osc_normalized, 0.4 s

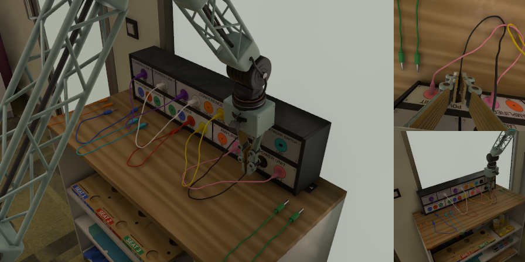R 12 -748 74, 0 -12 -99, 100 1 0, 6. Base. Camera -547 -4 817, 61 -57 -56, -69 -73 0

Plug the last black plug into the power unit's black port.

[-0.003, -0.049, 0.000, -0.017, 0.003, 0.004, 1.00, 0.000, 0.000, 0.000]
